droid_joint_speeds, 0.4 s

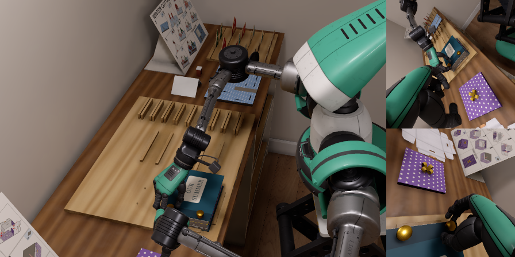R joints 96 32 -102 108 58 -50 45, 477 32 875, 0 -2 -100, 73 69 -2, 28, tips 16 25 124, 23 68 125, 7 68 125, -10 41 65, -21 39 59. L joints 78 80 -60 103 124 -80 -86, 453 299 1019, 29 -7 -96, 22 98 0, 18, tips 17 -23 107, 17 -70 108, 6 -44 74, -10 -40 66, -21 -39 59. Torso joints 239. Base. Camera 349 1049 1923, 5 -80 -60, -100 -7 0

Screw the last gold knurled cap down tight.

[-0.09, -0.03, 0.14, -0.49, 1.57, 0.13, -2.63, 0.70, 0.000, 0.000, 0.000, 0.000, 0.000, 0.000, 0.000, 0.000, 0.000, 0.001, -0.003, 0.002, 0.000, 0.000, 0.000, 0.00, 0.00, 0.00, 0.00, 0.00, 0.00, 0.00, 0.81, 0.000, 0.000, 0.000, 0.000, 0.000, 0.000, 0.000, 0.000, 0.000, 0.000, 0.000, 0.000, 0.000, 0.000, 0.000, 0.000, 0.000, 0.000, 0.000]
